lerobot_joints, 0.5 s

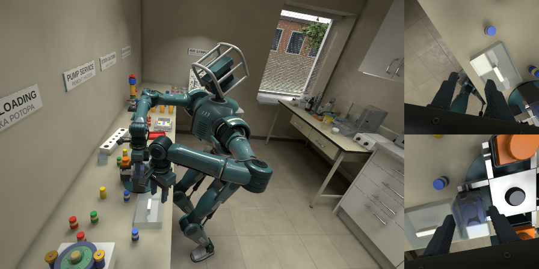R joints 99 -6 -100 71 -78 83 -88, 445 105 150, -1 0 -100, -28 -96 0, 54. L joints 116 71 -108 109 -79 94 -113, 407 350 215, -1 0 -100, 49 -87 0, 44. Torso joints 356. Base. Camera 534 849 762, -41 -78 -48, -91 39 14
{"right_j1.pos": 98.5, "right_j2.pos": -5.7, "right_j3.pos": -100.0, "right_j4.pos": 71.4, "right_j5.pos": -78.1, "right_j6.pos": 82.7, "right_j7.pos": -87.9, "right_grip.pos": 49, "left_j1.pos": 116.3, "left_j2.pos": 71.0, "left_j3.pos": -107.8, "left_j4.pos": 109.2, "left_j5.pos": -79.3, "left_j6.pos": 94.2, "left_j7.pos": -113.3, "left_grip.pos": 40, "t1.pos": 355.8, "forward.pos": 0.0, "left.pos": 0.0, "turn_left.pos": 0.0}

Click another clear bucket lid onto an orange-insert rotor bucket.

{"right_j1.pos": 101.5, "right_j2.pos": -3.2, "right_j3.pos": -98.1, "right_j4.pos": 71.8, "right_j5.pos": -76.0, "right_j6.pos": 85.6, "right_j7.pos": -85.5, "right_grip.pos": 57, "left_j1.pos": 116.3, "left_j2.pos": 70.9, "left_j3.pos": -107.9, "left_j4.pos": 109.2, "left_j5.pos": -79.3, "left_j6.pos": 94.2, "left_j7.pos": -113.2, "left_grip.pos": 40, "t1.pos": 355.7, "forward.pos": 0.2, "left.pos": 0.2, "turn_left.pos": 0.0}
